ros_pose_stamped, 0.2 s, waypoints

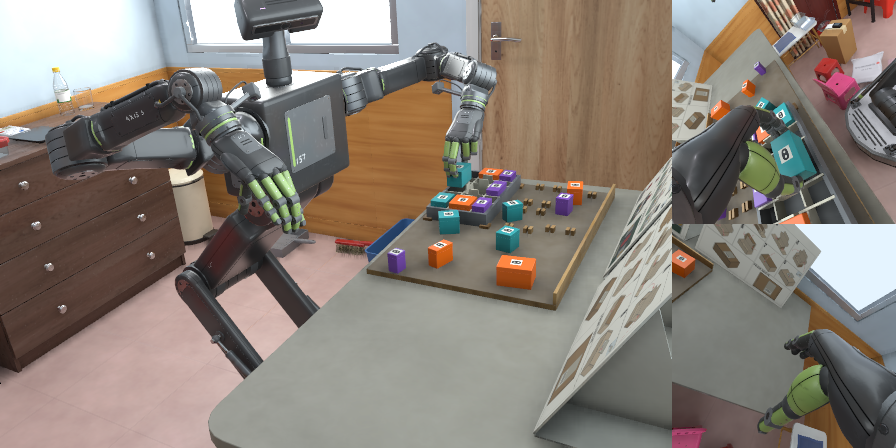R 376 -441 252, 0 0 -100, 100 0 0, 96, tips 15 -12 123, 21 106 124, 4 106 125, -13 107 122, -28 104 102. L 347 237 95, 0 -1 -100, -10 100 -1, 60, tips 15 -9 125, 23 -84 125, 6 -84 125, -10 -42 56, -22 -41 51. Camera 1075 -1122 658, -58 70 -41, 79 60 -10
right_pose: {position: {x: 0.3764, y: -0.4411, z: 0.2515}, orientation: {x: -0.707, y: -0.708, z: -0.001, w: 0.001}}
right_gripper: {position: 0.0960}
right_thumb: {thumb_x: 0.0149, thumb_y: -0.0120, thumb_z: 0.1231}
right_index: {index_x: 0.0211, index_y: 0.1056, index_z: 0.1242}
right_middle: {middle_x: 0.0039, middle_y: 0.1063, middle_z: 0.1253}
right_ring: {ring_x: -0.0125, ring_y: 0.1067, ring_z: 0.1216}
right_little: {little_x: -0.0282, little_y: 0.1044, little_z: 0.1022}
left_pose: {position: {x: 0.3473, y: 0.2374, z: 0.0955}, orientation: {x: 0.049, y: -0.999, z: 0.004, w: 0.000}}
left_gripper: {position: 0.0602}
left_thumb: {thumb_x: 0.0149, thumb_y: -0.0090, thumb_z: 0.1246}
left_index: {index_x: 0.0234, index_y: -0.0841, index_z: 0.1254}
left_middle: {middle_x: 0.0063, middle_y: -0.0843, middle_z: 0.1253}
left_ring: {ring_x: -0.0104, ring_y: -0.0421, ring_z: 0.0561}
left_little: {little_x: -0.0218, little_y: -0.0413, little_z: 0.0507}

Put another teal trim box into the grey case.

left_pose: {position: {x: 0.3467, y: 0.2382, z: 0.0759}, orientation: {x: 0.050, y: -0.999, z: 0.004, w: 0.000}}
left_gripper: {position: 0.0452}
left_thumb: {thumb_x: 0.0152, thumb_y: -0.0174, thumb_z: 0.1244}
left_index: {index_x: 0.0237, index_y: -0.0799, index_z: 0.1258}
left_middle: {middle_x: 0.0063, middle_y: -0.0813, middle_z: 0.1254}
left_ring: {ring_x: -0.0106, ring_y: -0.0423, ring_z: 0.0558}
left_little: {little_x: -0.0214, little_y: -0.0413, little_z: 0.0507}
